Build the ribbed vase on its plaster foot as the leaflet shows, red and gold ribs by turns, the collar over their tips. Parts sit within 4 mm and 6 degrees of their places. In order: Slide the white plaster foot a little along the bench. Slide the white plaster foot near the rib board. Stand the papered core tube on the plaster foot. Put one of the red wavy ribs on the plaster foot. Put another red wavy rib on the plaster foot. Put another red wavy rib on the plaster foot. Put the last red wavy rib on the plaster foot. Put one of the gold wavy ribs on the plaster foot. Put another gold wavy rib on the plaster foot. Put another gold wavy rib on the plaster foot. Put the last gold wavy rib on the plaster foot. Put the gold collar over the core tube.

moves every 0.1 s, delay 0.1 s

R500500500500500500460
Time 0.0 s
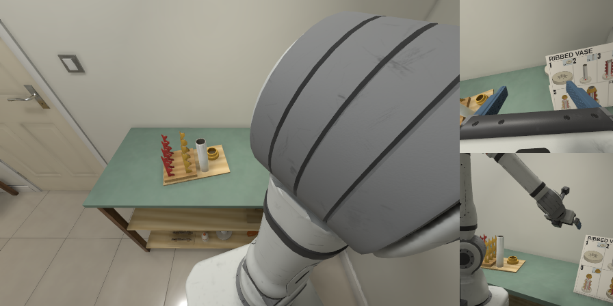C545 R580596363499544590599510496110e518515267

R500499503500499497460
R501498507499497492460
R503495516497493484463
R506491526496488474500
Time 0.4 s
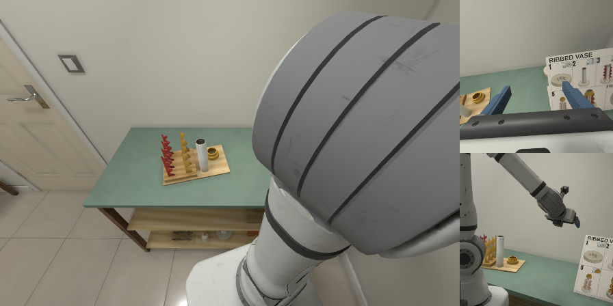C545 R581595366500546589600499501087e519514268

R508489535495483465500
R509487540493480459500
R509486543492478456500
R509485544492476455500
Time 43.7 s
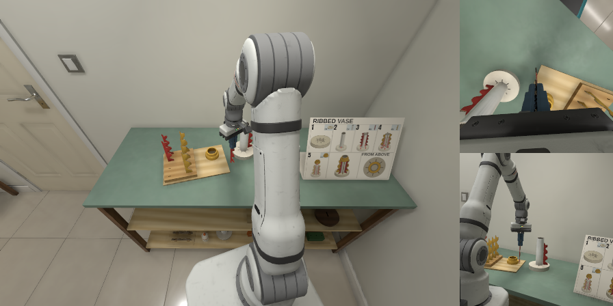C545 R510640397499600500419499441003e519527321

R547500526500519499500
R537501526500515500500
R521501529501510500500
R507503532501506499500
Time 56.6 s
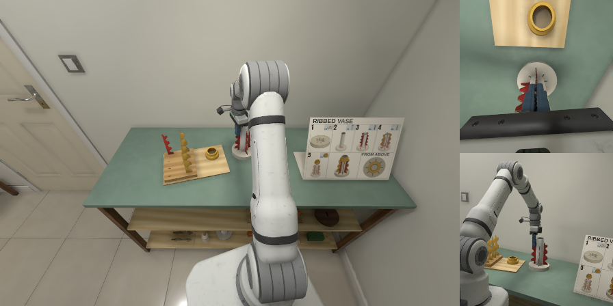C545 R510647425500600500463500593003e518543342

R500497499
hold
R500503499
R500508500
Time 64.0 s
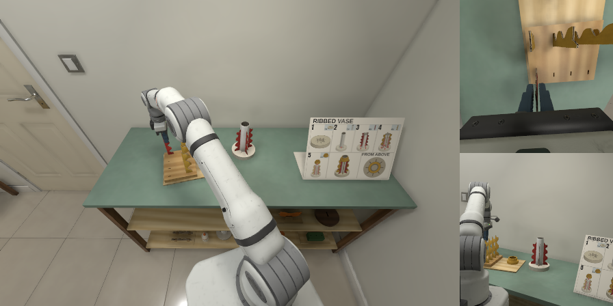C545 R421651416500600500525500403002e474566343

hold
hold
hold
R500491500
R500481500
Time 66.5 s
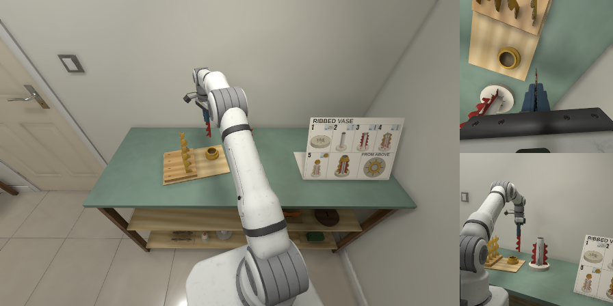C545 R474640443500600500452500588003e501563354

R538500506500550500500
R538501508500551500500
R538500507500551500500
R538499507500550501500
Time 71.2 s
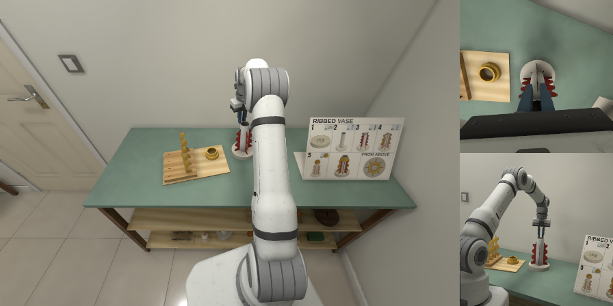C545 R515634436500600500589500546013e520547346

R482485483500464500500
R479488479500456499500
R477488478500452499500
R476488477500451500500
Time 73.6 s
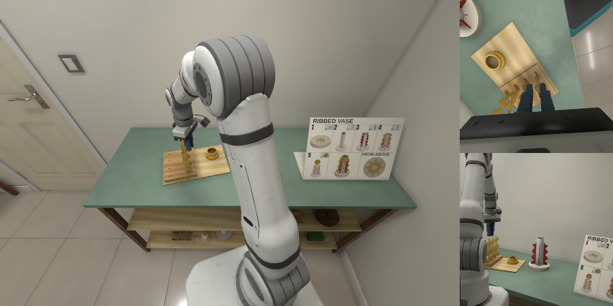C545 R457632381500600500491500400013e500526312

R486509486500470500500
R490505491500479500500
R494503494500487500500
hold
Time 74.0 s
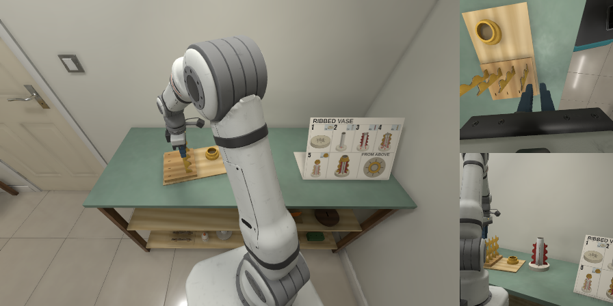C545 R452635376500600500524500403013e498526311

hold
R500500500500500500500
hold
R500500501500500500511
R499499507
R499500514
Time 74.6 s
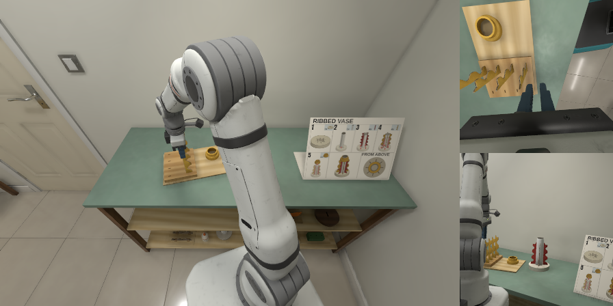C545 R452635377500600500525500403013e498526312

R498503520
R498508521
R498516515
R499523507
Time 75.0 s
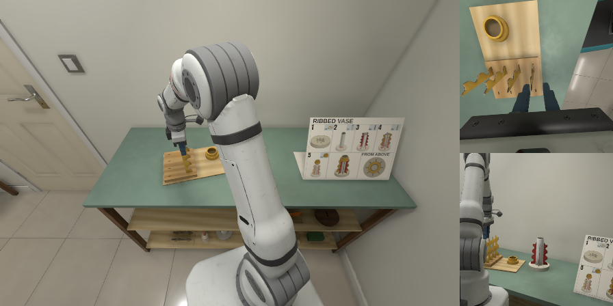C545 R451637384500600500525500403024e495530318

R499527501
R500528499
R500522499
R500515500
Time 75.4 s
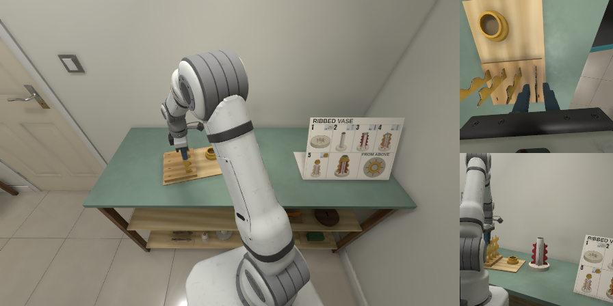C545 R451648385500600500525500403024e492534322

hold
hold
hold
hold
hold
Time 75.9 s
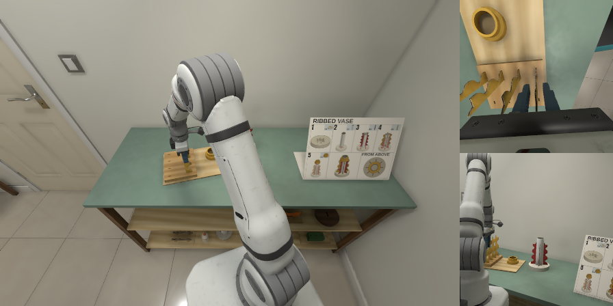C545 R451651385500600500525500403024e492534323

R500500500500500500476
hold
hold
hold
hold
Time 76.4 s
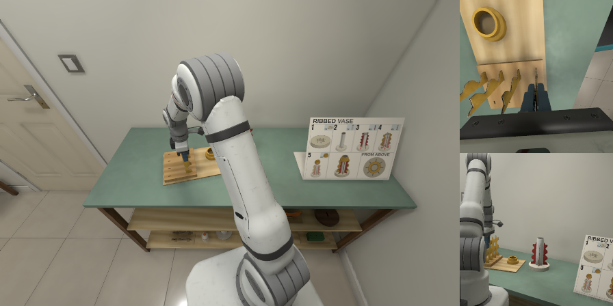C545 R451651385500600500525500403003e492534323

hold
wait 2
R501492500
R501483500
R503474500500501500500
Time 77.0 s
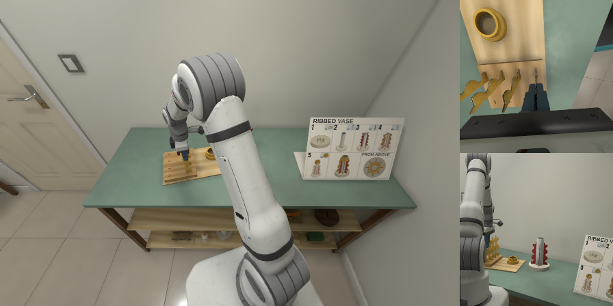C545 R451648385500600500525500403003e493533321

R508472501500502500500
R520480505500504500500
R533490509500506500500
R547498513500509500500
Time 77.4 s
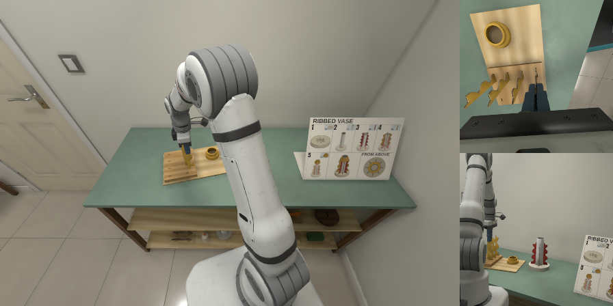C545 R459640387500600500520500402003e499530319

R558500515500512500500
R563500516500513500500
R564500516500513499500
R563500517500512499500
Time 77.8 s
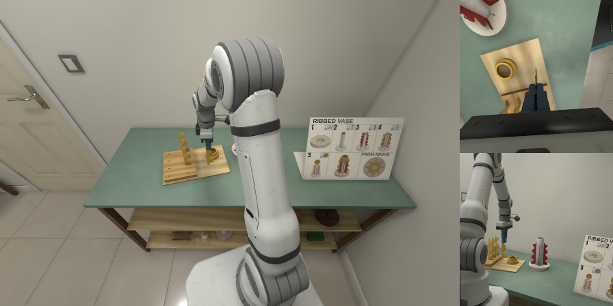C545 R484640394499600500502500400003e509528320

R563501517500512499500
R564501517500513499500
R564500517500513499500
R563500517500512499500
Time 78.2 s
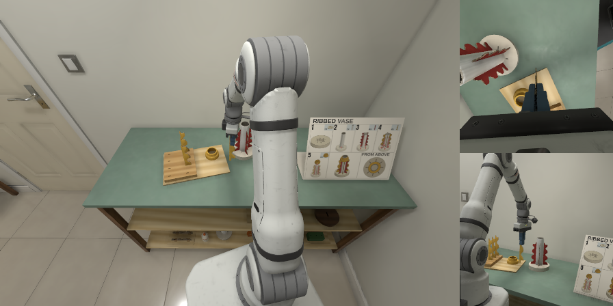C545 R510640401499600500484500401003e519528323

R562500519500512500500
R557500523500512500500
R550500528500512499500
R535501530500510499500
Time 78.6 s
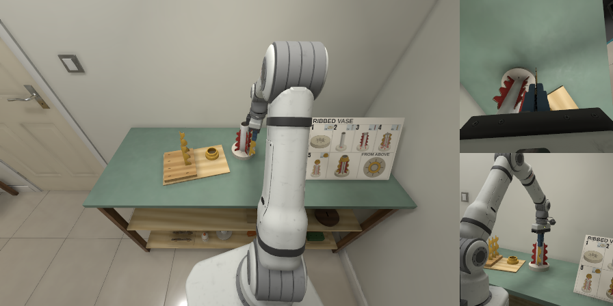C545 R534640410499600500467499406003e529532330

R518501530501507499500
R498501526501504499500
R482502520500502500500
R475505515
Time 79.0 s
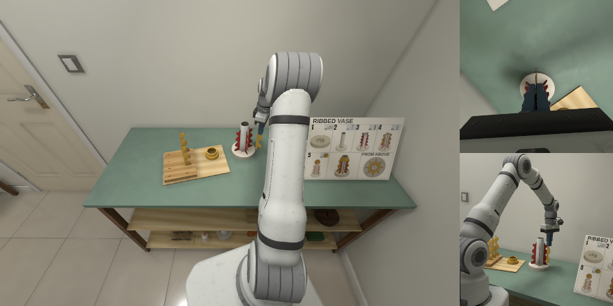C545 R535641421500600500460500408003e530538337

R477509511
R485511506
R493511502
R499507500
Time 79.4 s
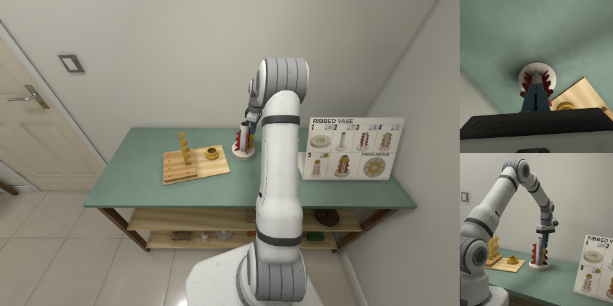C545 R529645424500600500460499408003e527541341

hold
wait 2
R499501500
R498502500
R498506500
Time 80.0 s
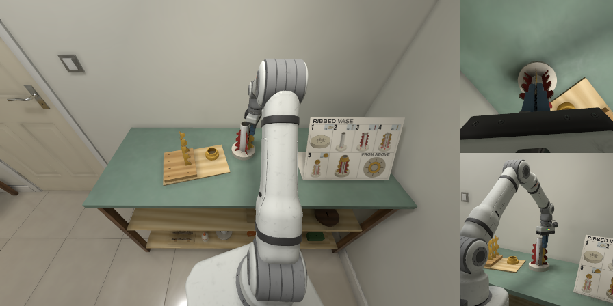C545 R529646424499600500460500408003e527542341

R499508500
R500506500
R500504500
hold
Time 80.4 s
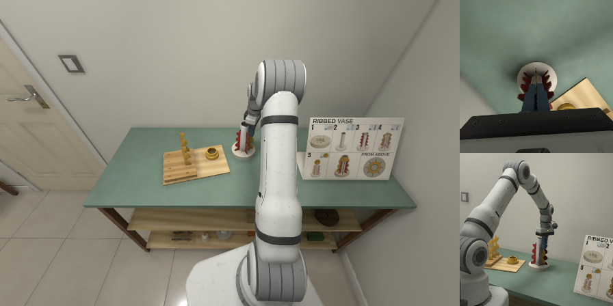C545 R528648424499600500460500408003e527542342

hold
R500500500
R500497500
R500496500
R500498500
R500503501
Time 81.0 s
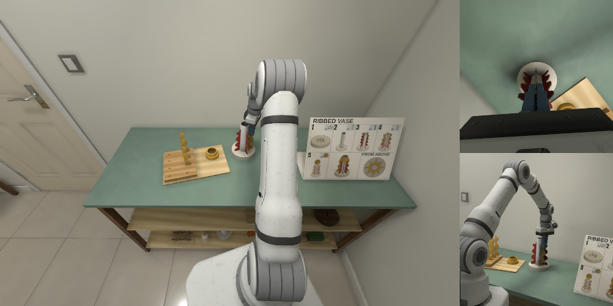C545 R528647424499600500460500408003e527542342

R500508501
R500506500
hold
hold
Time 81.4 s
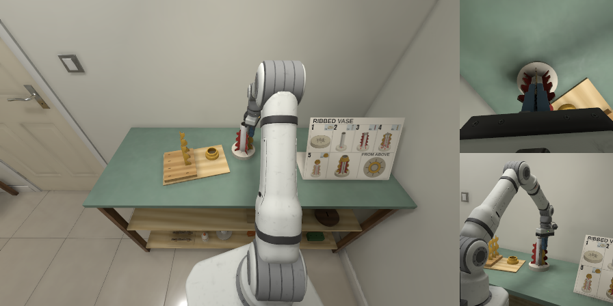C545 R528649424500600500460500408003e527543342

hold
hold
R500504500
R500509500
R500511500
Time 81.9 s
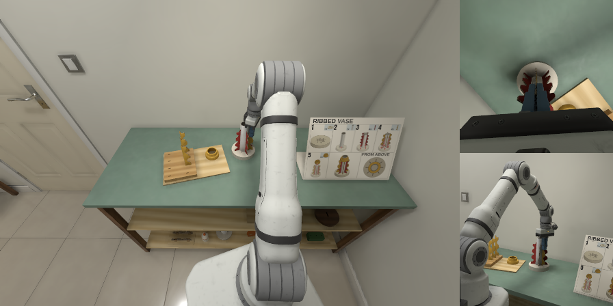C545 R528651424499600500460499408003e527544343

R500509500
hold
hold
R500503500500500500511
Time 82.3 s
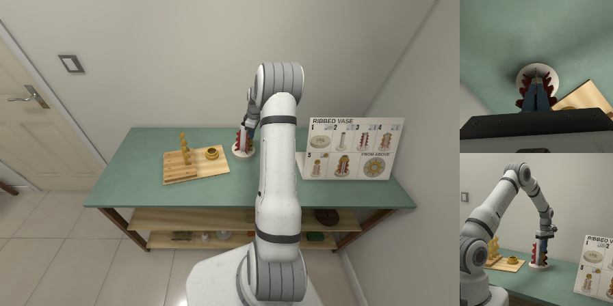C545 R528652424500600500460500408003e527544344

hold
hold
hold
hold
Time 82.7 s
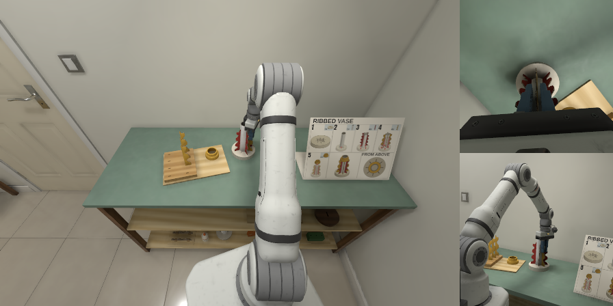C545 R528653424500600500460500408014e527545344

hold
hold
R500491499
R500481499
R500468500
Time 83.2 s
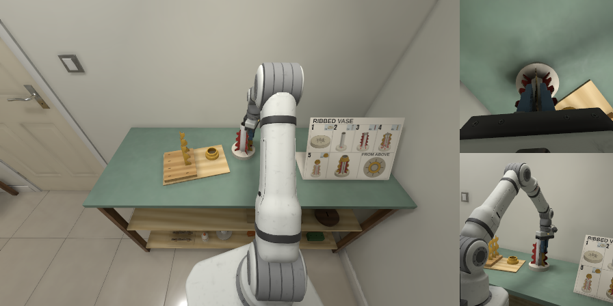C545 R528651424500600500460500408014e527543342

R500459499
R499456499
R496459497500499500500
R486470494500497500500
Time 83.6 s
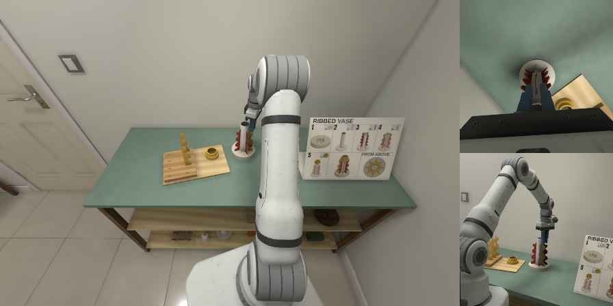C545 R528635424500600500460500408014e526538337

R475483488500494500500
R460495481500490500500
R448502477500488500500
R441506474500486500500
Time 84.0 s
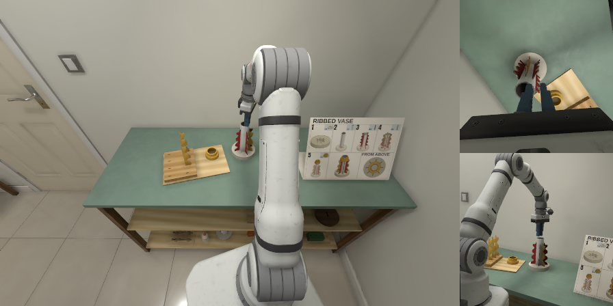C545 R515629418500600500470500404014e520533330

R439506473500486500500
R439506472500485500500
R438505472500485500500
R438505472499485500500
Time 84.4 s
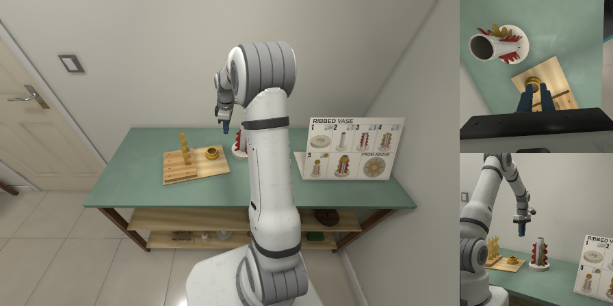C545 R490631407500600501491501400014e510530324

R439505472499486501500
R440506473500486501500
R442505474500486501500
R449504478500488500500
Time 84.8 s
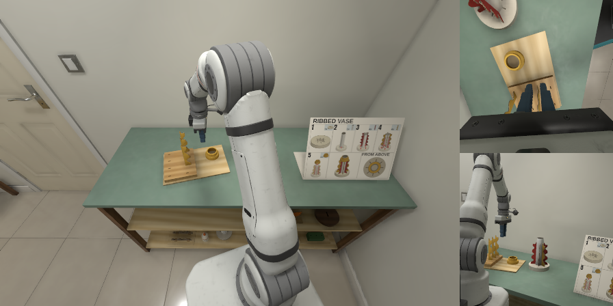C545 R464633395500600501512500401014e500530320

R459504482500491500500
R473503487500494501500
R484501492500496501500
R493500497
